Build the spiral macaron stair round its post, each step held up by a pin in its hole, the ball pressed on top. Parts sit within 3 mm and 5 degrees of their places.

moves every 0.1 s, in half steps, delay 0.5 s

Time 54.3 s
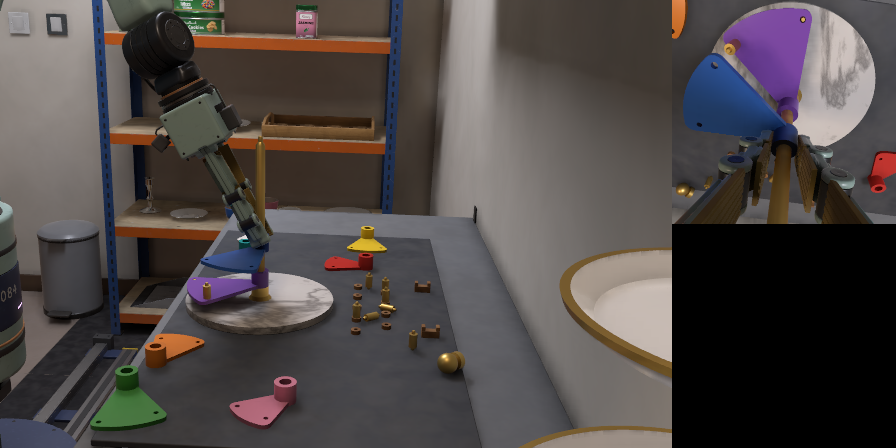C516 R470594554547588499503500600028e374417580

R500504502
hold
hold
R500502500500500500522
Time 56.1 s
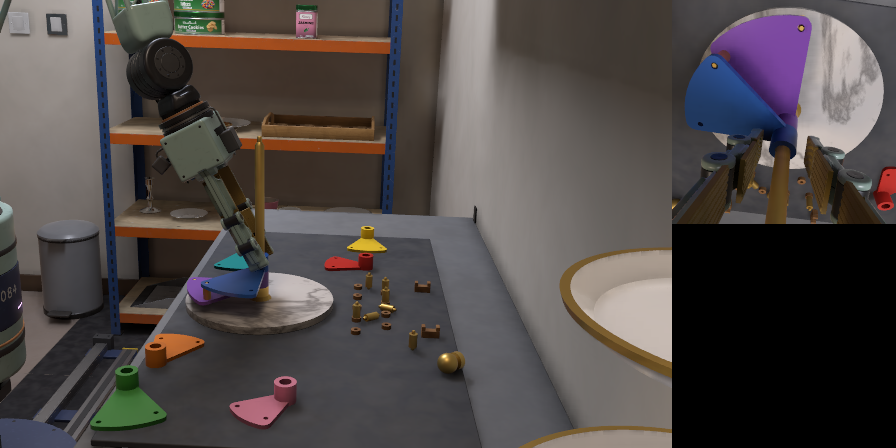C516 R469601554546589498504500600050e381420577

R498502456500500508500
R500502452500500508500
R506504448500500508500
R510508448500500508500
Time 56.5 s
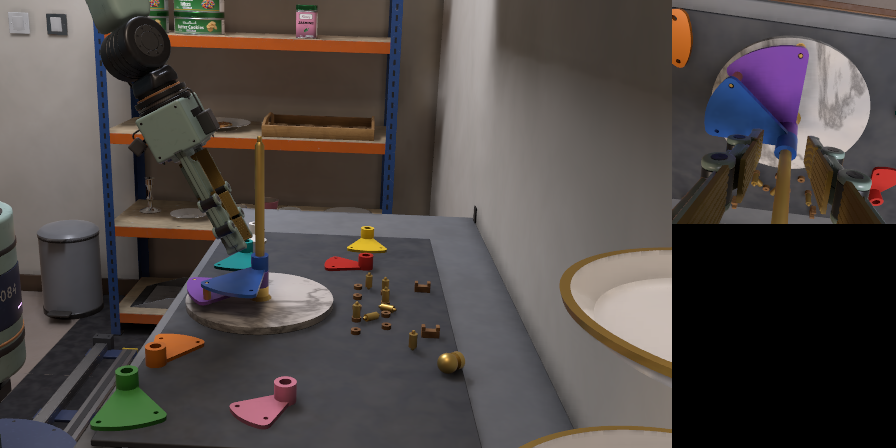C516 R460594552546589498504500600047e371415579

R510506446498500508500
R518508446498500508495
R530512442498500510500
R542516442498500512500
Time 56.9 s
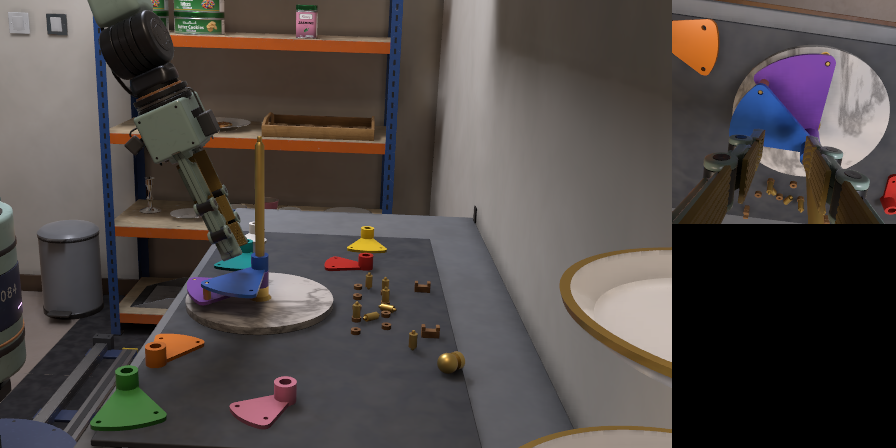C516 R460594543541591499504499600047e371416574

R556518444498502514500
R580522451498502514500
R600528465498500516495
R610530483498500516500
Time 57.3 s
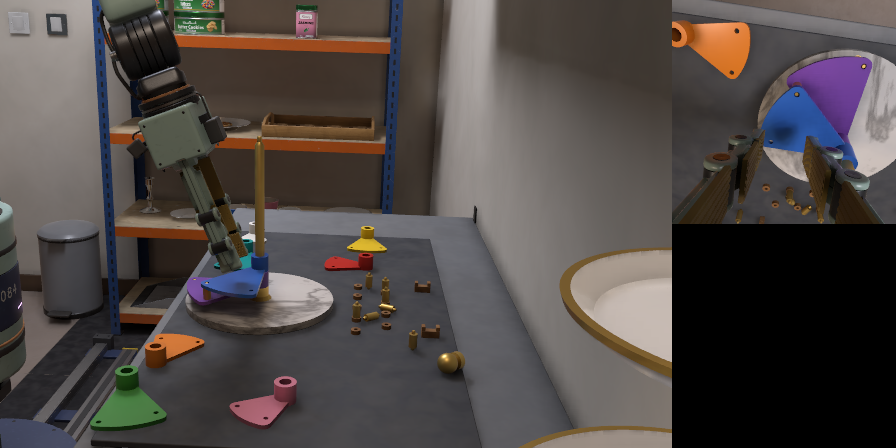C516 R462595532536593500503499600047e375420568

R608528507496500516497
R604526535496500516500
R594520561498500514497
R583516579498500512500
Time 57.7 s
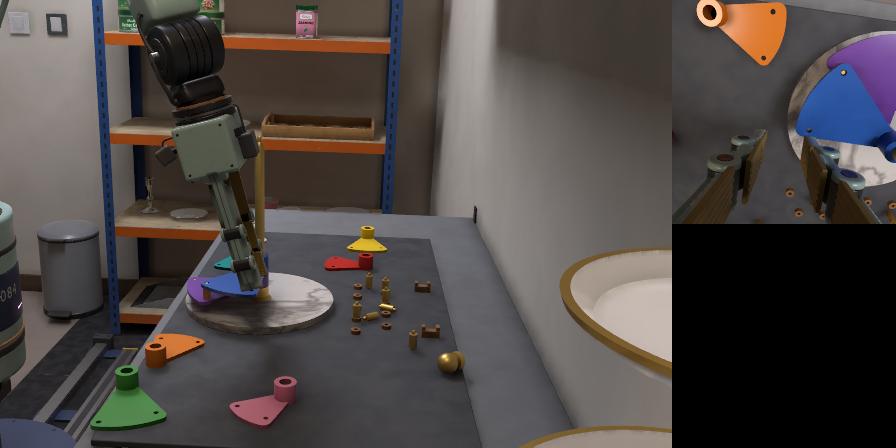C516 R474599520526597501504498600042e387428561

R567512582498500510500
R551508572500500508500
R534504550500500506500
R522504530
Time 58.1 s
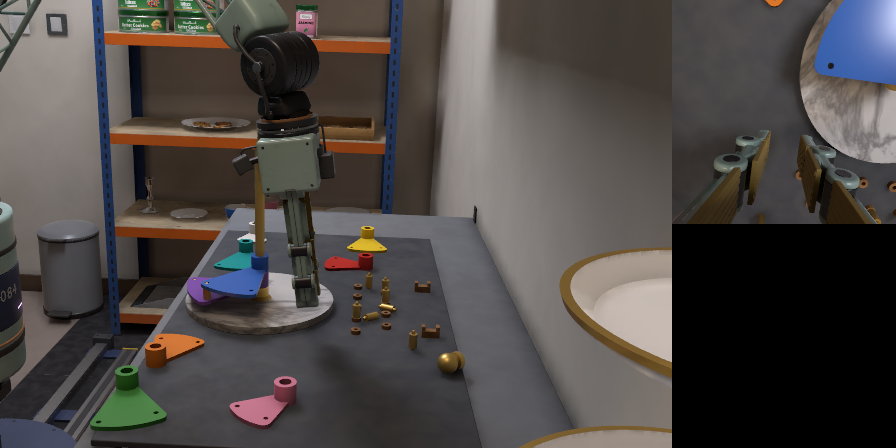C516 R496605520511599501503499600034e407443560

R510502516502500500500
R502502504
hold
R500500500
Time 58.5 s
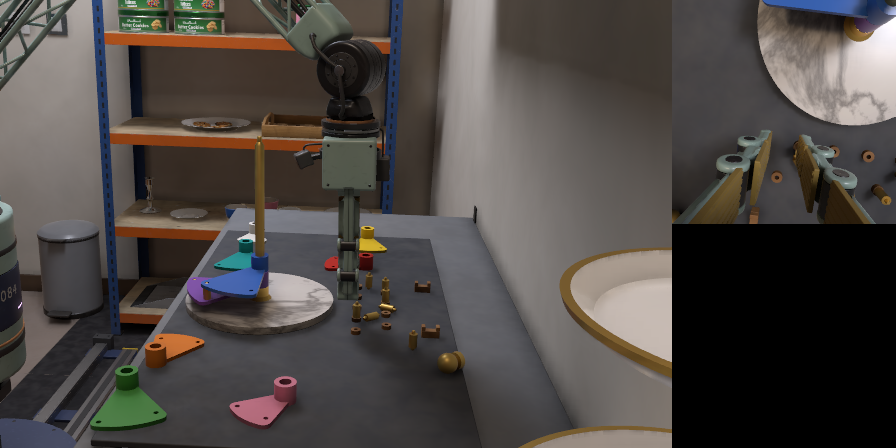C516 R510607536501600499504501600031e421452569

hold
R500508500
R500526500
R500536500
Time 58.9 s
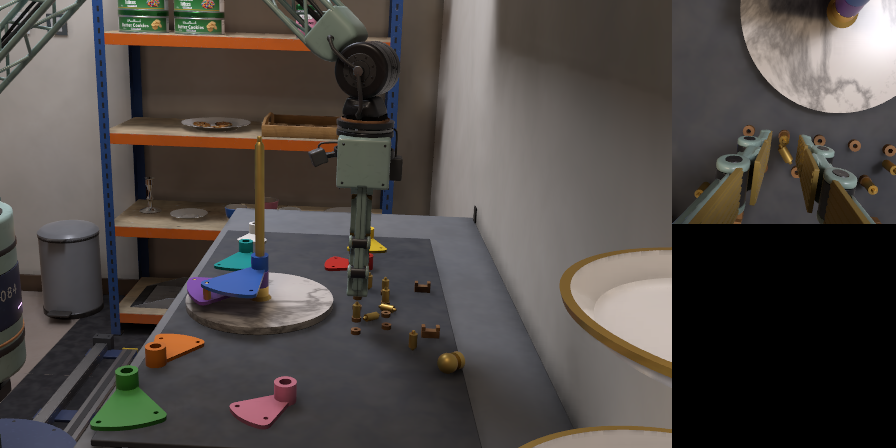C516 R513608540499600500504501600031e423454571

R500536500
R500528500
R500530500
R500524500
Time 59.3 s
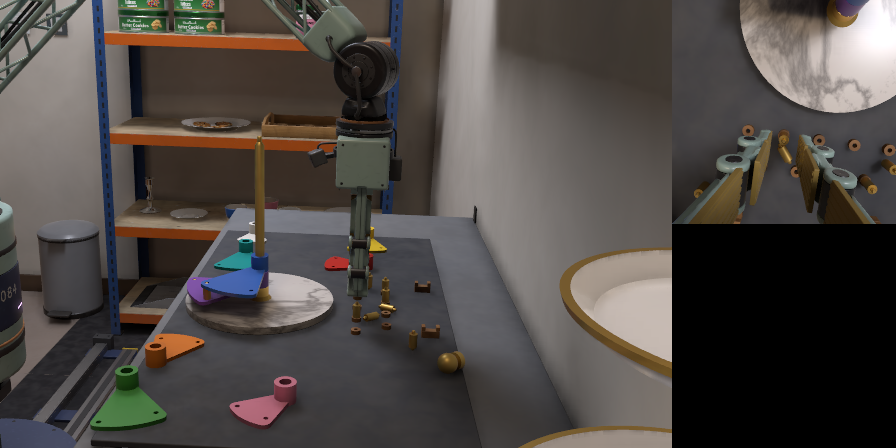C516 R513608540500600500504500600031e423454571

hold
hold
R500498500500500500469
hold
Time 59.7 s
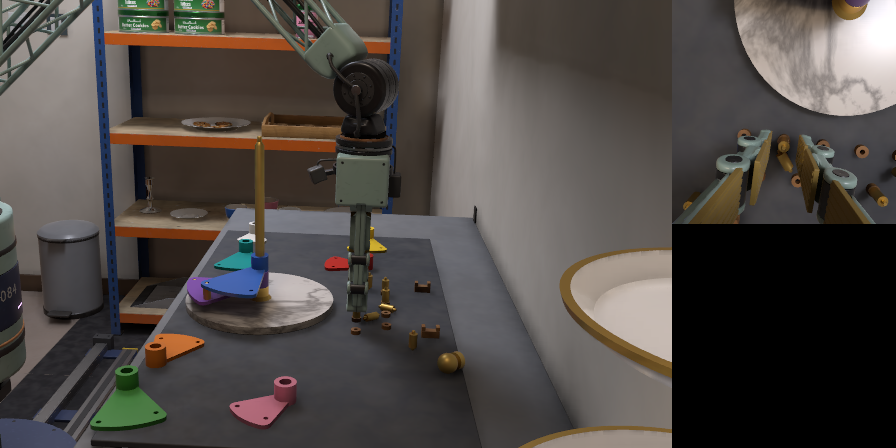C516 R513615540500600500504500600031e426457570

hold
hold
hold
hold
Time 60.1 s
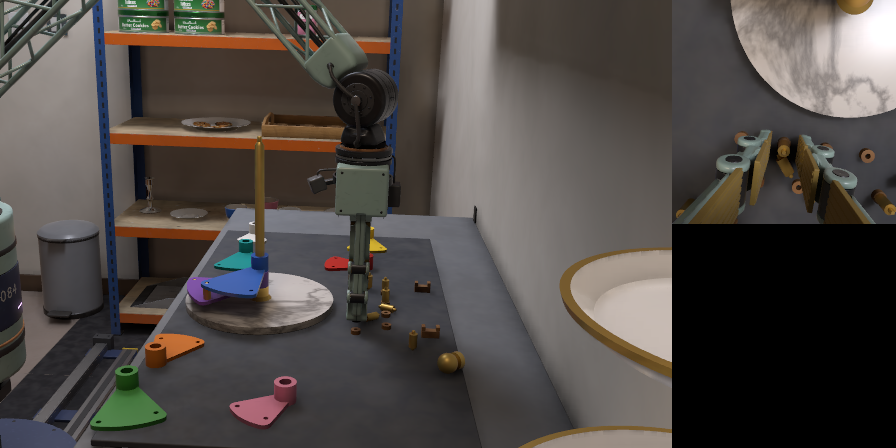C516 R513618540500600500504500600031e427459569

hold
hold
R496478500
R490454498
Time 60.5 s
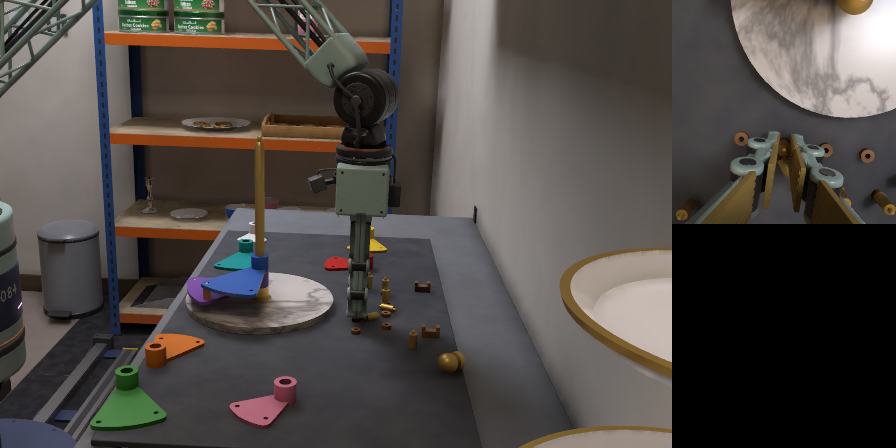C516 R513618540500600500504500600012e427459569

R472436492
R452436486
R430432482
R418432481
R412436477
R408442475
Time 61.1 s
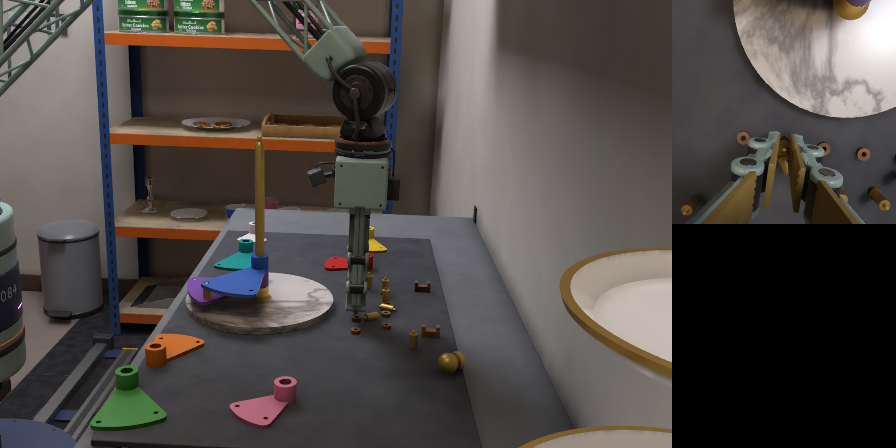C516 R512614540500600500504500600011e425456570

R402460475
R398480473
R414498477
R436508482
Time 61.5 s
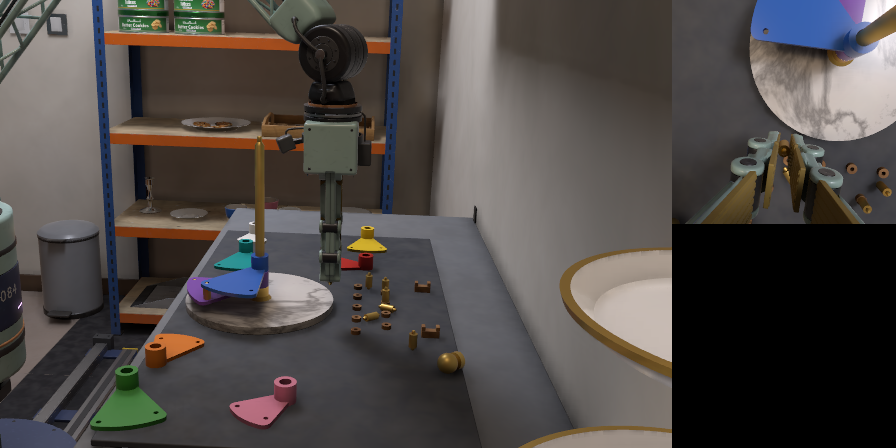C516 R500600537502600500504500600011e411443570

R464516490
R486518494
R498514500
hold
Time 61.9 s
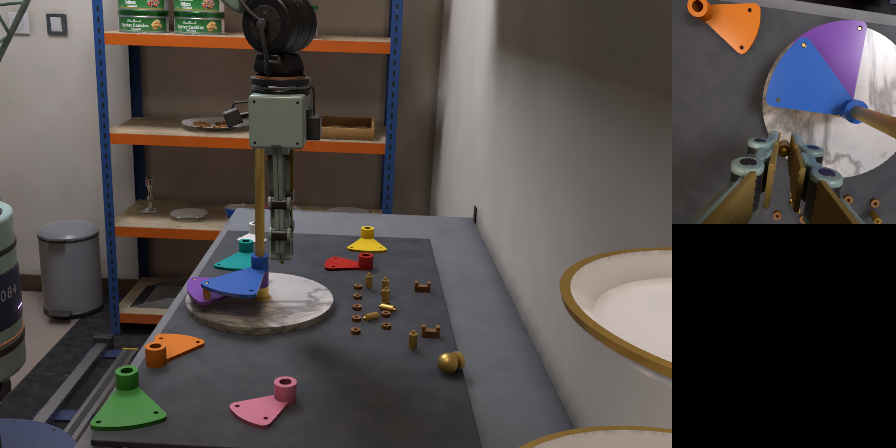C516 R480591531502600500504500600011e396431569

hold
hold
R500516498
R500532498
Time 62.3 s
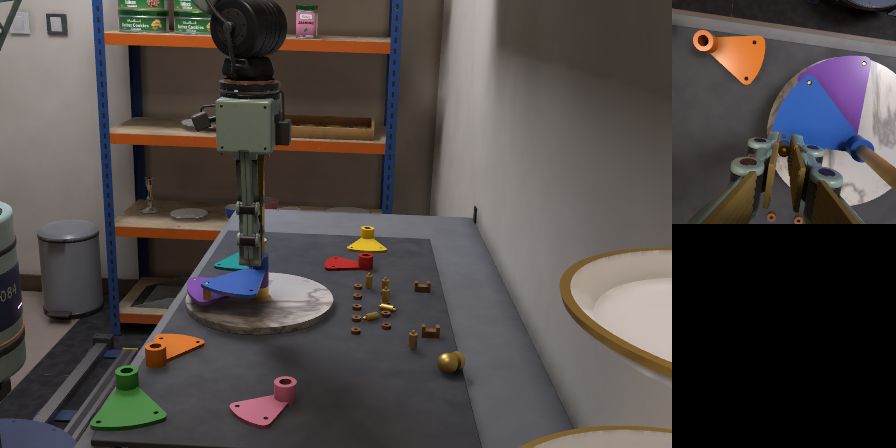C516 R470593529500600500504500600011e392429568

R500536500
R500526500
R500518500
R500516500
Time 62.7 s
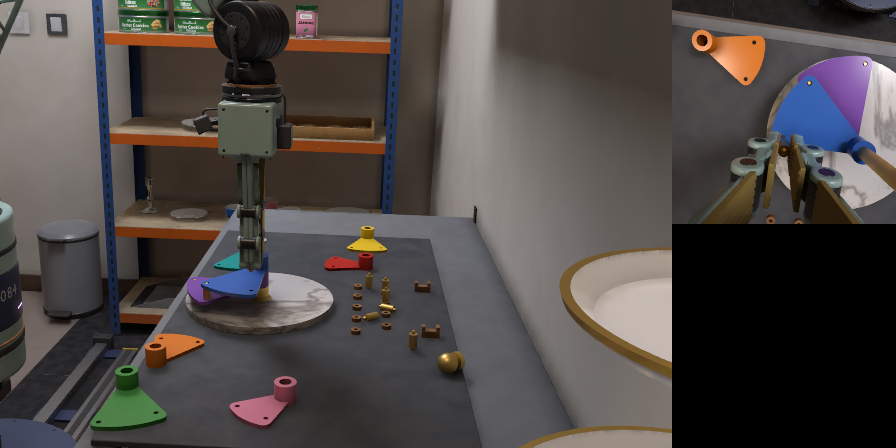C516 R470594529500600500504500600011e393430568

R500512500
R500510500
hold
hold
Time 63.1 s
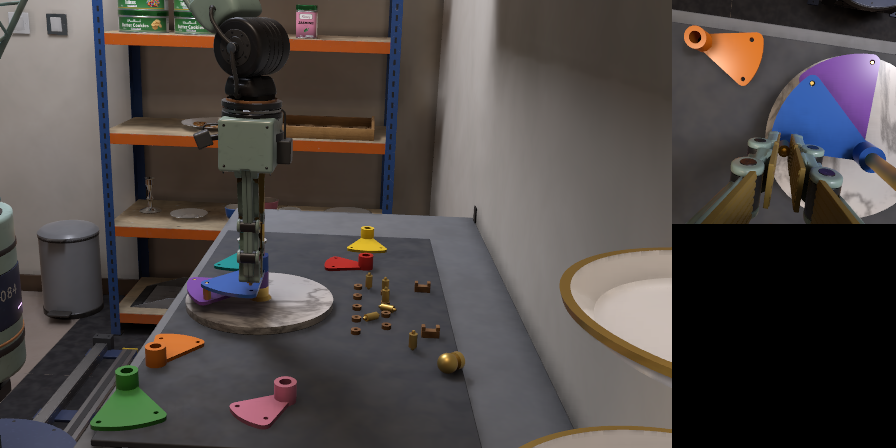C516 R470600529499600500504500600011e396432566

hold
hold
R500500500500500500517
hold
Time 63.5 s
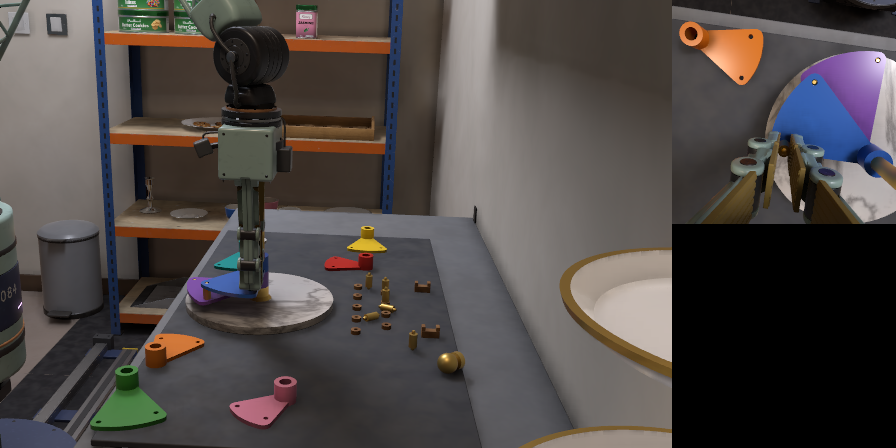C516 R470603529499600500504500600011e398434565

hold
hold
hold
hold
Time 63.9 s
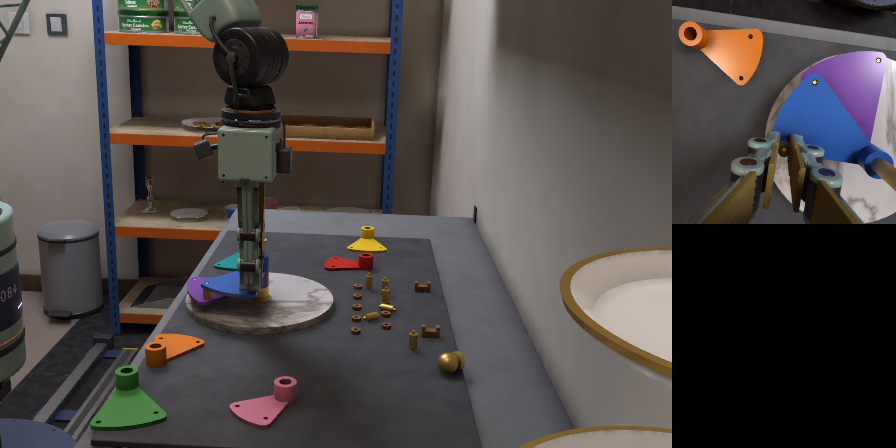C516 R470604529500600500504500600011e398434565

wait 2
R500478500
R498456502
R494438506500496500500
R488438514500492502503
R470430530500484508500
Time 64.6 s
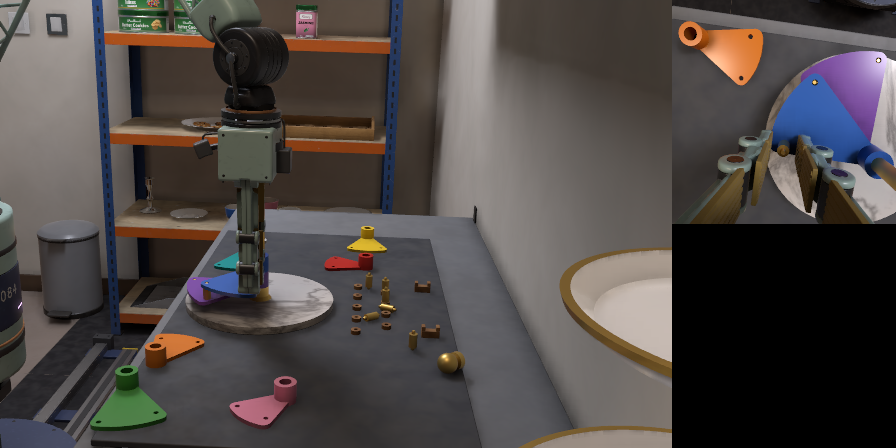C516 R470604529500600500504500600029e398434565

R456424546500478512504
R448424558498474514500
R446428566498472514500
R449438576498468516500
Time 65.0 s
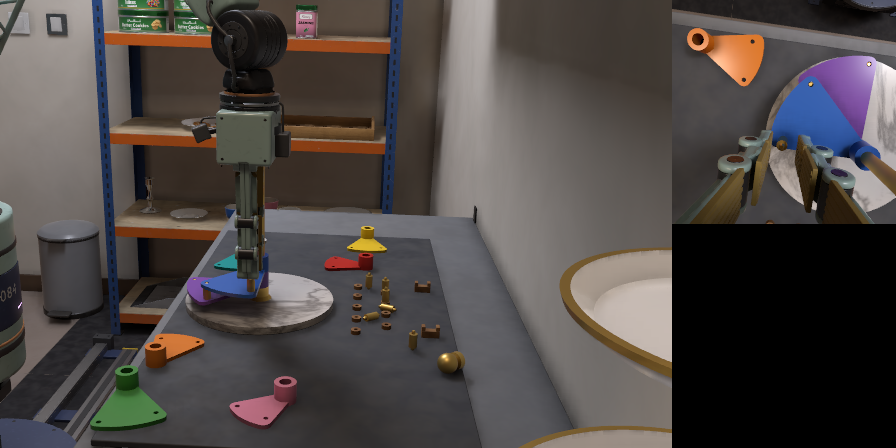C516 R470596529500600500503500600029e393430567

R455450588498468518504
R465472600498468520500
R473490608498470518500
R481504612498470516500
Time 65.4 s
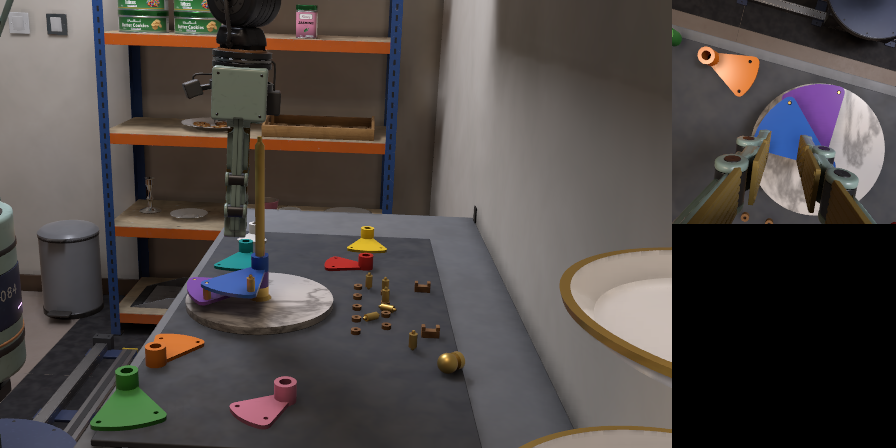C516 R462581538495600499488501599033e383422576

R483512612496472516504
R487516612496472514500
R489520614496472514500
R491526612496470514500
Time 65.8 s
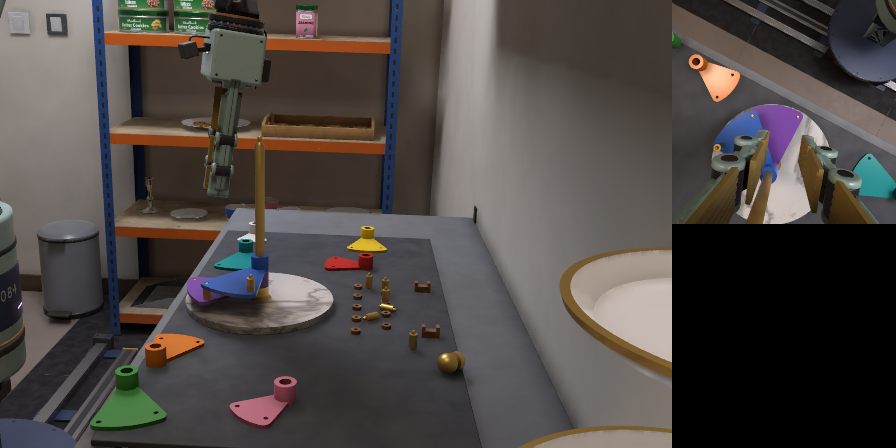C516 R453570555486599493466502594037e375415589

R499536608496470514504
R505546604496470512500
R511554600494470510500
R517564594494470510500
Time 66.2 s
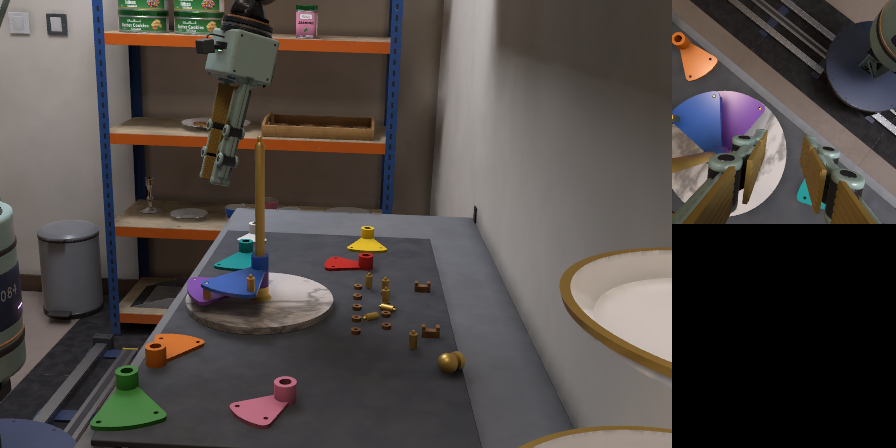C516 R449572578479597485447502585041e376415602

R523570586492470510504
R529578576492470508500
R530582570494472506500
R526570554496478504500
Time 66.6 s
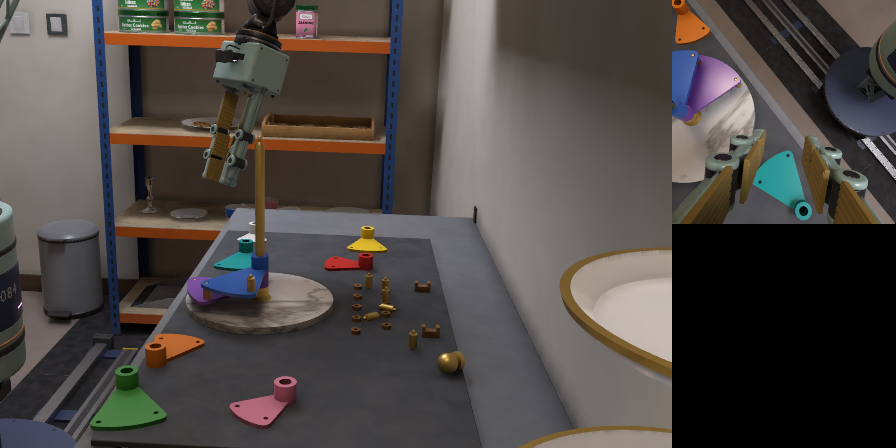C516 R449578600475593474430501571045e384418616

R522554538498484502500
R514534524498488500500
R510522514500492498500
R504510508
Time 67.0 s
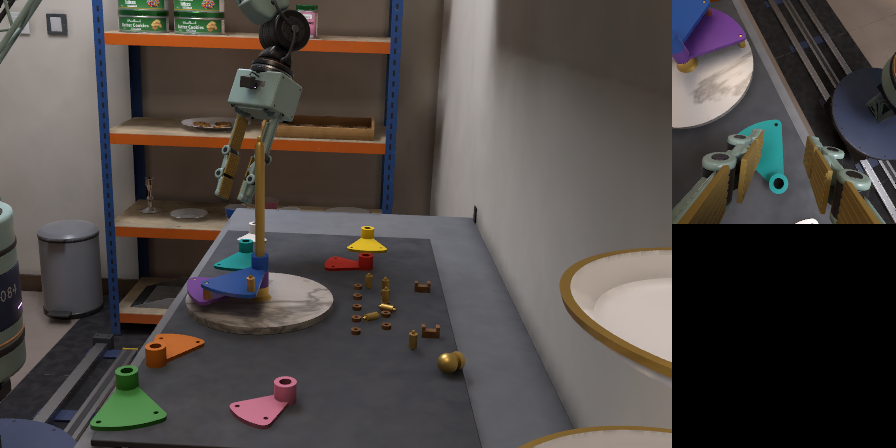C516 R453592618475589461416500554049e398428632

hold
hold
hold
hold
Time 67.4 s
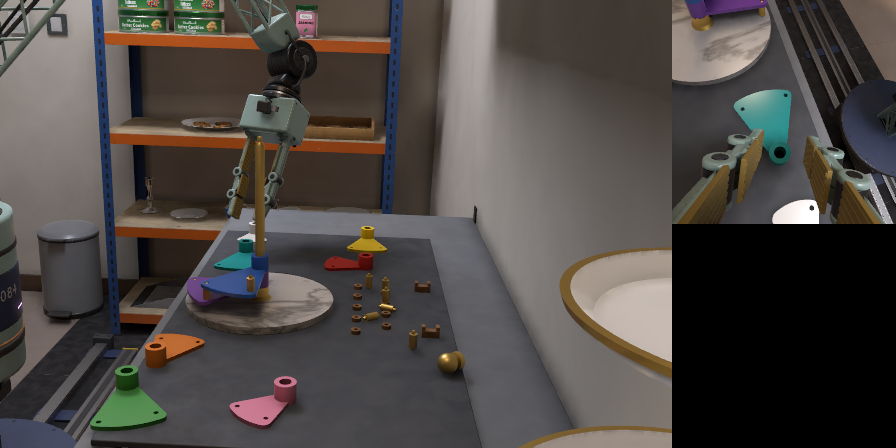C516 R458604627478586454410499543049e408438643

R498520494
R496540490
R496548488
R496540490
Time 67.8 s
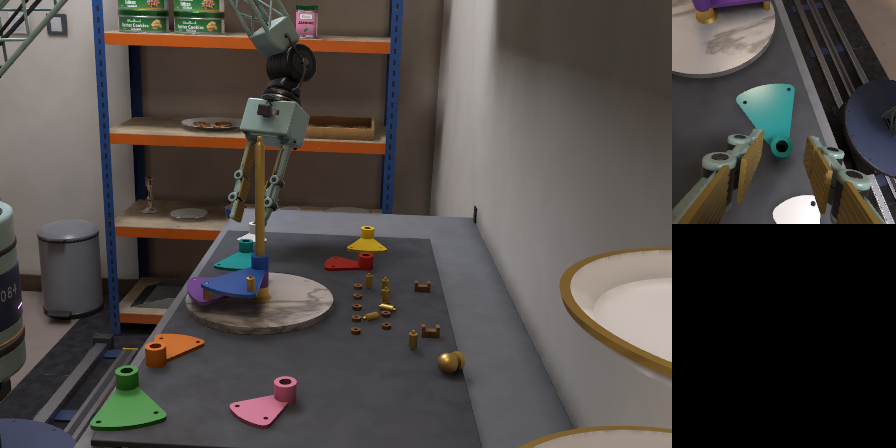C516 R458605628479586454409500541049e408438644

R496534492
R496530492
R498518496
hold
